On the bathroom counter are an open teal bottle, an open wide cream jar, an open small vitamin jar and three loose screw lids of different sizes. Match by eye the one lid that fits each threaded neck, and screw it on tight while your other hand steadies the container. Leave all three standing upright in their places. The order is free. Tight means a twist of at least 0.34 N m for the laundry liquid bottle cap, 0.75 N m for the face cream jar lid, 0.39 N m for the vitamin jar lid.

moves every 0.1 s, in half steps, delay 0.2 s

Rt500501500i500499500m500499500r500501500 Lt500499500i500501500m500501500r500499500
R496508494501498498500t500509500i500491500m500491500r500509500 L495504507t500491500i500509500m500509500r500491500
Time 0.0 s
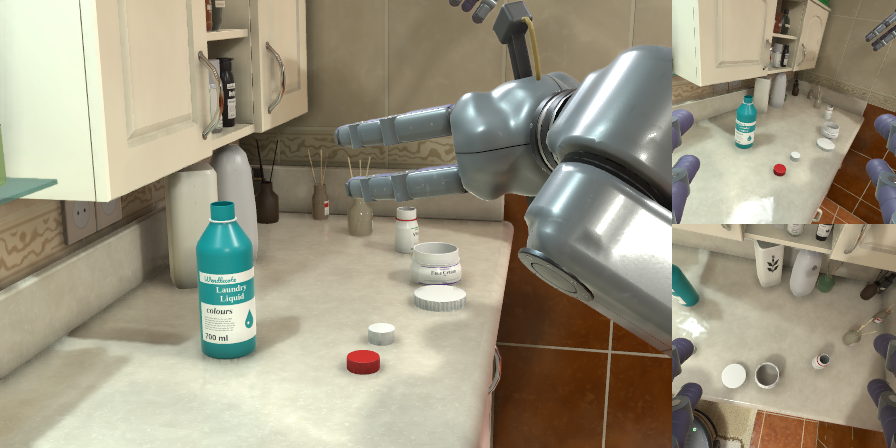C514 R551499608443581511506491599151t522413676i522587676m478587676r478413676e677497572 L521529434469515594593485533151t522588676i522412676m478412676r478588676e621578336

R491520484504492495500t500512500i500488500m500488500r500512500 L488512517498500499500t500488500i500512500m500512500r500488500
R483538471510486491500t500511500i500489500m500489500r500511500 L476524532494498500500t500489500i500511500m500511500r500489500
R475558457513480488500t500507499i500490499m500490499r500510499 L466536548491498501500t500492500i500511500m500511500r500489500
R468574446514472484500t500505500i500489500m500489500r500511500 L457548561491498501500t500495500i500511500m500511500r500489500
R463586436516466480500t500505500i500489500m500489500r500511500 L449556571489498500500t500495500i500511500m500511500r500489500e441508524
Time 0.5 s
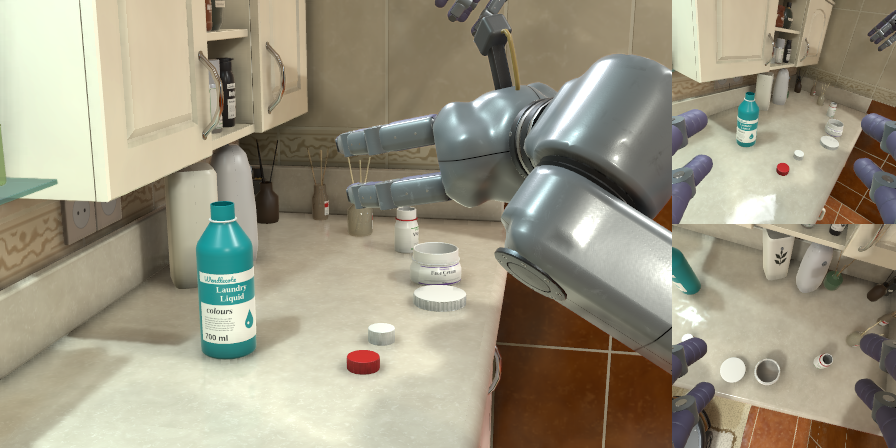C514 R548506604446583510497486599129t522426676i522574676m478574676r478426676e677496573 L518533439469518593593486534130t522575676i522425676m478425676r478575676e618579336

R460594433514464477500t500506500i500488500m500488500r500512500 L445558578489498500500t500494500i500511500m500511500r500489500e435510534
R461596431514462477500t500508500i500489500m500489500r500511500 L442560579487498500500t500493500i500510500m500510500r500490500e435508539
R461596431514462477500t500508500i500489500m500489500r500511500 L442560579487498500500t500492500i500504500m500504500r500496500e436506543
R461594431512462479500t500509500i500488500m500488500r500512500 L445558578487498500500t500492500i500503500m500503500r500497500e440506549
R461594431509460480500t500509500i500488500m500488500r500512500 L447560579487496500500t500499500i500506500m500506500r500494500e443506554
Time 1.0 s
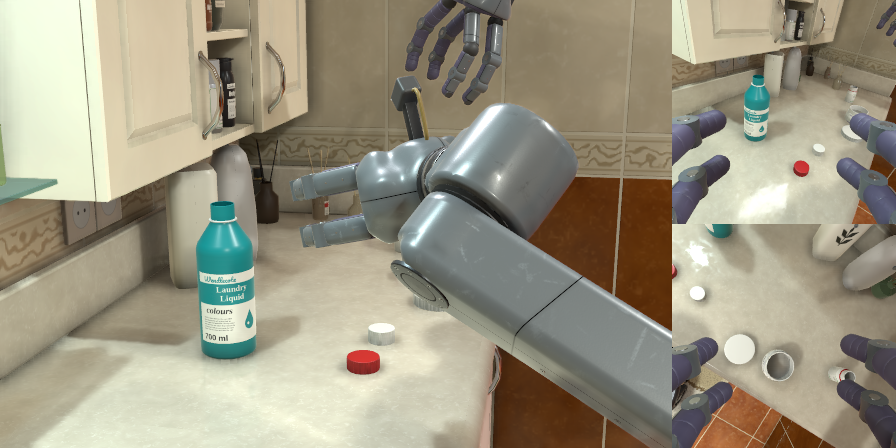C514 R537534584462592507458476587099t522437676i522555676m478555676r478445676e666495578 L502550462468528590593490536102t522563676i522442676m478442676r478558676e598581345

R461594431509460480500t500509500i500488500m500488500r500512500 L444560580487496500500t500488500i500525498m500525498r500475498e444502557
R461594431507460479500t500509500i500489500m500489500r500511500 L444558580487498500500t500497500i500501500m500500499r500500499e445498559
R461594431507460481500t500510500i500495500m500495500r500505500 L444558580487498502500t500498500i500494500m500494500r500506500e448496562
R461596431505460480500t500512500i500495500m500495500r500505500 L444560580487498502500e451494566
R461594429504460482500t500512500 L447558579489498500500
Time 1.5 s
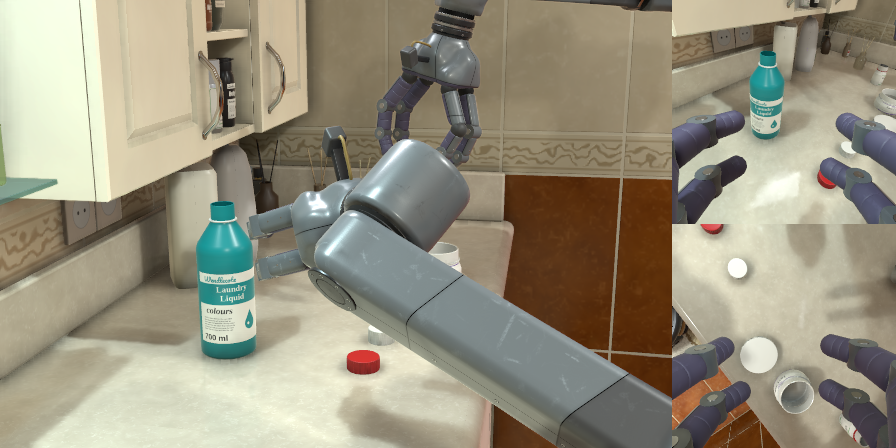C514 R528557566478597504427480565071t522450676i522540676m478540676r478460676e649498583 L488565482466538586592494539082t522554676i522453676m478453676r478547676e585581358

R461596431502460482500t500504499i500490498m500490498r500510498 L447558579489498500500m500498500r500502500
R462596434500460483500t500514497i500476494m500476494r500524494 L447562579487498500500i500499500
R466598439499464485500t500502500i500501500m500501500r500499500 L449562578489498500500e461480573
R473600450500470487500 L456562571493498502500e472480573
R482588466500480494500 L469552559496498501500e479482558
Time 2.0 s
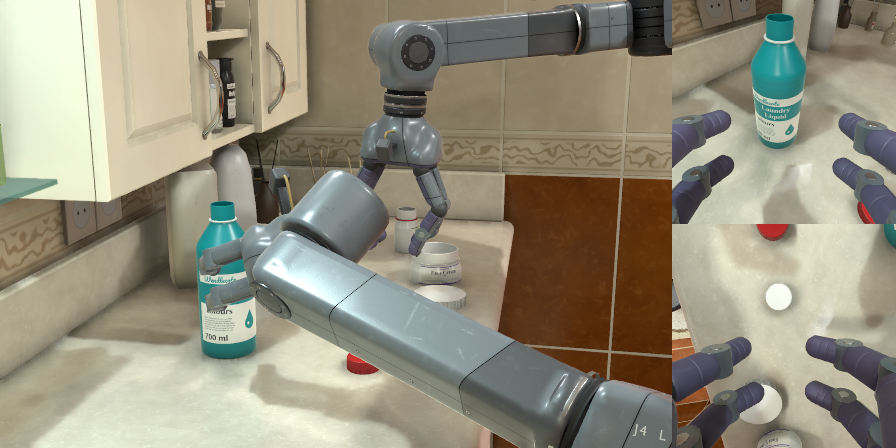C514 R518585548495600501405495532037t522467674i522523673m478523673r478477673e623508584 L473583503466547581592499540092t522556676i522445676m478444676r478556676e572577376

R492568480499490497500r500494501 L480540544e487486544
R498544493500496500500 L488528528
R501526498 L493514514
R499512497 L498506506
L499502502
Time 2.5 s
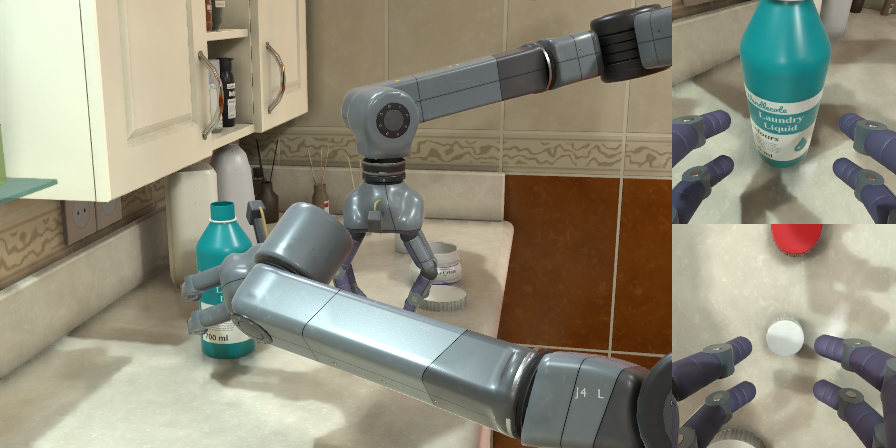C514 R515604541500600500402500519053t522464676i522536676m478536676r478464676e610516581 L466594516465549580592500540092t522556676i522445676m478444676r478556676e566573391

L500502500
hold
hold
R502500501 L499500504
R500504500 L497504508
R499508502 L493506514498500499500
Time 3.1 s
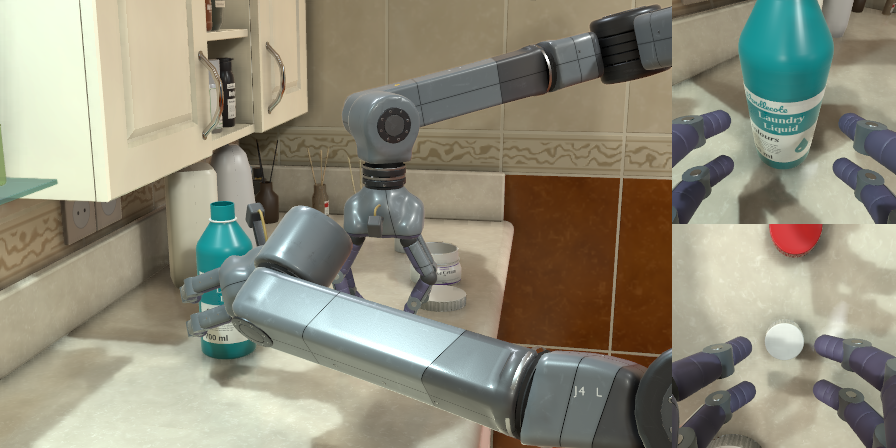C514 R514605541500600500402500519053t522464676i522536676m478536676r478464676e610516581 L466595517465549580591500540092t522556676i522445676m478444676r478556676e566573392

R499512502 L490510522
R499516502 L487512530
R500518500498498499500 L486516533
R500516500 L485514531
R500512500500500500500 L489512526
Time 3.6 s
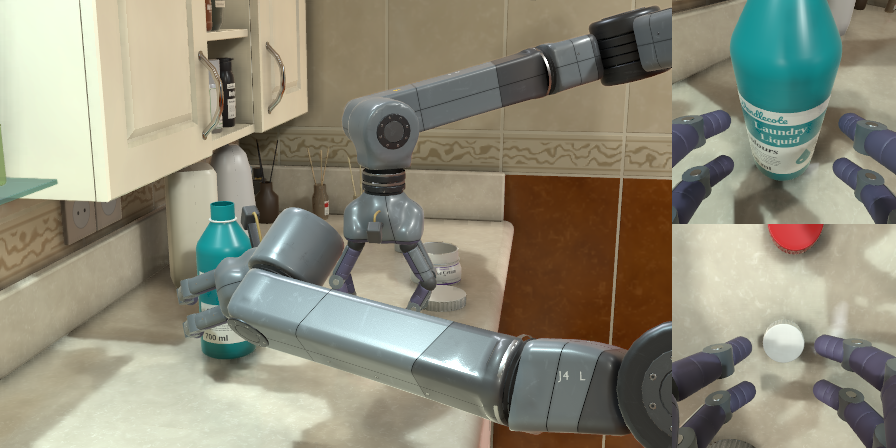C514 R514608541500600500402500519053t522464676i522536676m478536676r478464676e610517581 L463597522465550579592500540092t522556676i522445676m478444676r478556676e564570397

R502508501 L492508516
R502506501 L497504509
L499502504
L499500502
hold
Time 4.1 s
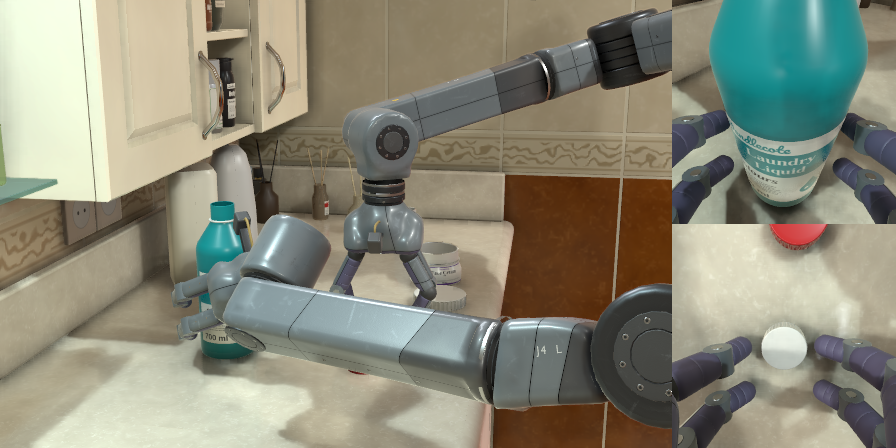C514 R514611541500600500402500518053t522464676i522536676m478536676r478464676e609518580 L461600528465550579592500540092t522556676i522445676m478444676r478556676e561566403

hold
Rt500501500i500499500m500499500r500501500 Li500501500m500501500r500499500
R499500497t500509500i500491500m500491500r500509500 L501498498t500491500i500509500m500509500r500491500
Rt500512500i500488500m500488500r500512500 Lt500488500i500512500m500512500r500488500
R498498499t500512500i500488500m500488500r500512500 Lt500489499i500512500m500512500r500488500
Rt500512500i500488500m500488500r500512500 Lt500488499i500512500m500512500r500488500
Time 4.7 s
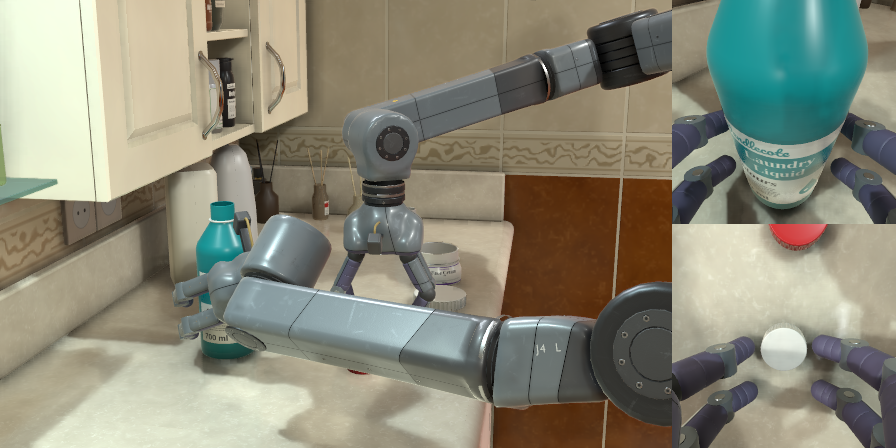C514 R514611541500600500402500518038t522472676i522529676m478529676r478471676e609518580 L461600528465550579591500540078t522549676i522451676m478451676r478549676e561566403

Rt500504498i500494498m500496498r500505498 Lt500488500i500512500m500512500r500488500
Rt500511495i500481493m500487494r500514494 Lt500497499i500505499m500505499r500495499
R501502498t500518491i500469486m500478489r500522489 Lt500489497i500518496m500518496r500483496
Rt500522491i500468486m500478490r500522489 Lt500481495i500530492m500530492r500471492
Rt500524491i500467486m500484493r500516493 Lt500477494i500534490m500533490r500467490
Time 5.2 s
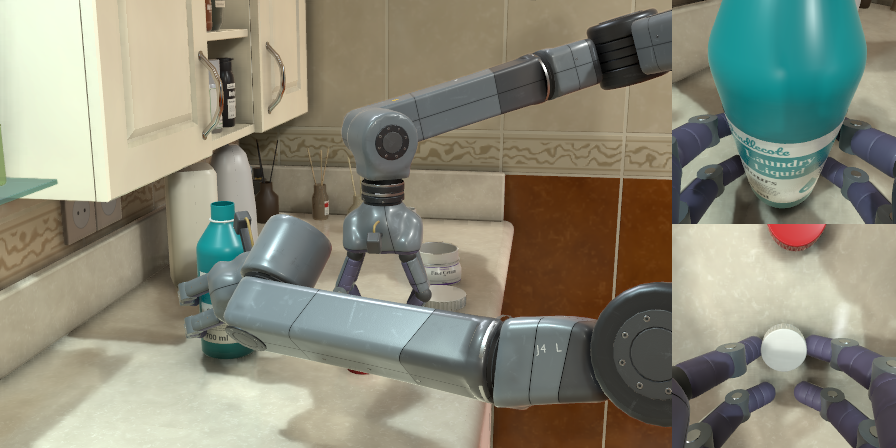C514 R514611541500600500402500518032t522475676i522526676m478515672r478486672e609518580 L461600528465550579591500540066t522542676i522457676m478457676r478542676e561566403

Rm500487495r500513495 Li500532491m500532491r500467491
hold
Rt500517494i500474491m500495498r500506498
Rt500511497i500483495m500503502r500497501
Ri500484495r500497501
hold
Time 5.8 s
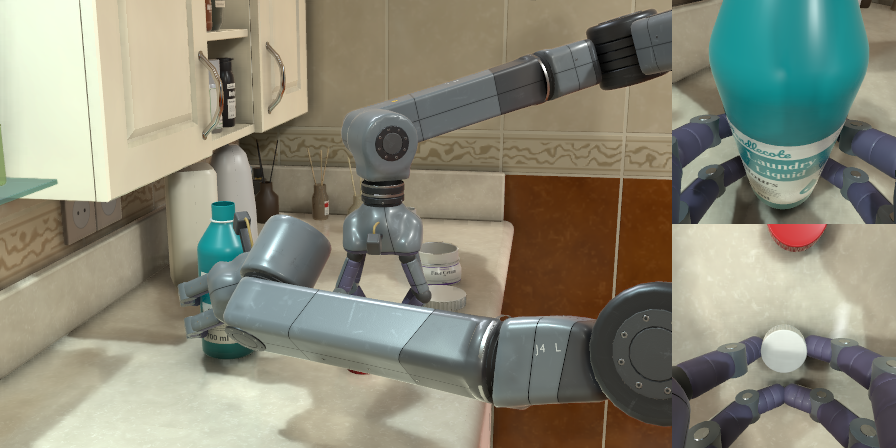C514 R514611541500600500402500518031t522476676i522526676m478507670r478493670e609518580 L460600528465550579591500540062t522541675i522460675m478460675r478541675e561566403

Rm500501500
L501498498
hold
hold
hold
R500490500
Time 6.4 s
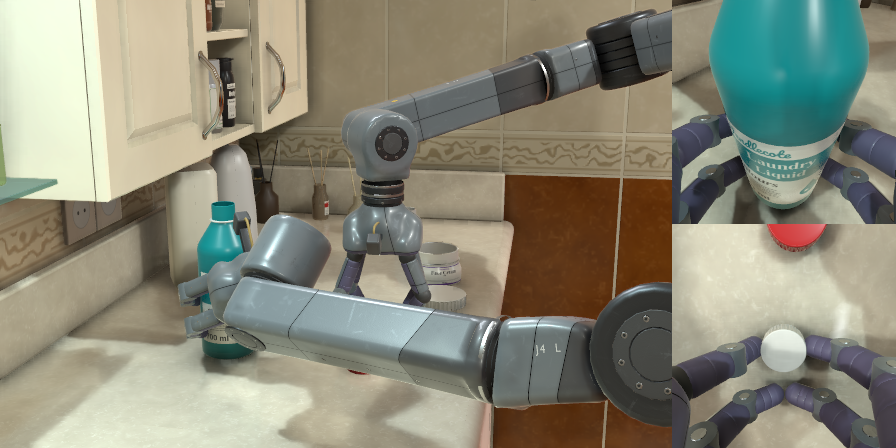C514 R514611541500600500402500518032t522475676i522526676m478510671r478490671e609518580 L461600528465550579591500540062t522541675i522460675m478460675r478541675e561566403

R500478500
R498456499
R494436500500502500500
R485410499500506500500e495476502
R478394496500508500500
R465390496500510500500t500513495i500482494m500498499r500502499
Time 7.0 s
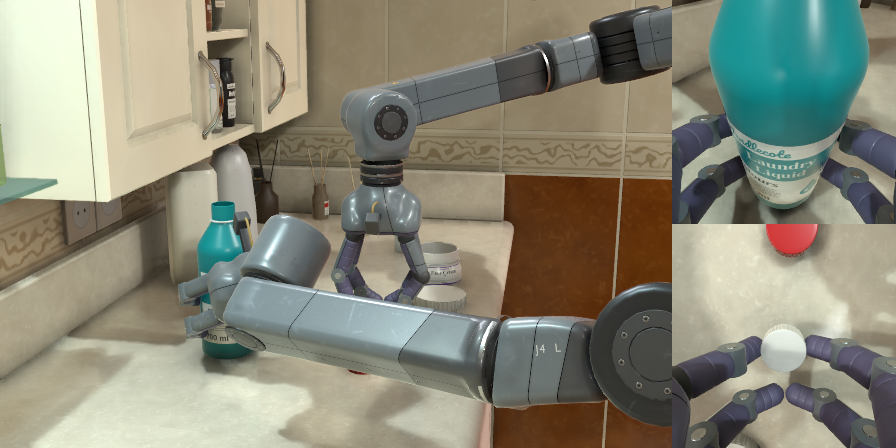C514 R513602541500600500402500519032t522475676i522526676m478510671r478490671e610516581 L460600528465550579591500540062t522541675i522460675m478460675r478541675e561566403

R453394496501512498500t500515495i500479493m500495498r500505498
R437402497501512498500t500518494i500475491m500493497r500507497
R425412495500512500500t500518493i500474490m500492497r500508497
R415422494502512501500t500520492i500471488m500490495r500510495
R406430495502512501500t500521492i500469488m500489495r500511495
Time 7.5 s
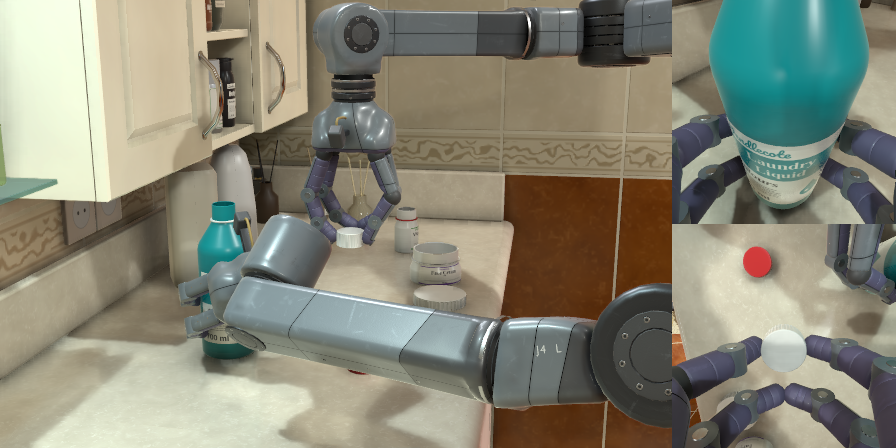C514 R502573541500600499404500528031t522475676i522526676m478508671r478492670e601511579 L461600528465550579591500541062t522541675i522460675m478460675r478541675e561566403

R404432496502512501500t500523490i500466485m500487493r500513493
R406434495502512501500t500523491i500466486
R411440494502512501500
R424454494501510503500
R452496498503506503500
